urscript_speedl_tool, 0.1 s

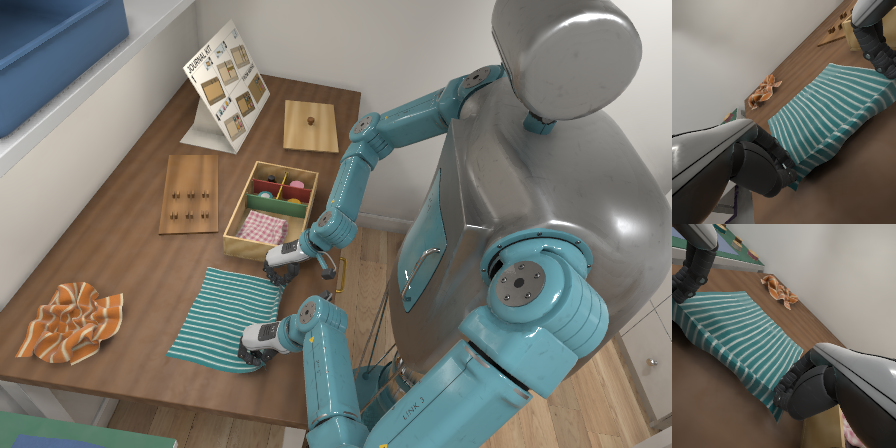R -17 819 618, 0 100 0, -99 0 11, 0, tips 13 43 122, 18 54 125, 3 54 124. L -37 818 423, 0 100 0, 99 0 -10, 0, tips 16 -42 123, 21 -55 125, 4 -53 124. Base. Camera 853, 10 70 71, 99 -14 0

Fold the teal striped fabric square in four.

speedl(in_tool([0.000, 0.000, 0.000, 0.00, 0.00, 0.00]), a=5) # right
rq_move(223) # right
set_thumb([-0.004, -0.093, 0.022]) # right
set_index([0.000, 0.080, 0.012]) # right
set_middle([0.002, 0.043, 0.003]) # right
speedl(in_tool([-0.001, 0.012, 0.005, 0.06, -0.06, -0.09]), a=5) # left
rq_move(222) # left
set_thumb([-0.009, 0.088, 0.021]) # left
set_index([-0.002, -0.061, 0.010]) # left
set_middle([0.000, -0.041, 0.010]) # left
set_base([0.000, 0.000, 0.00])
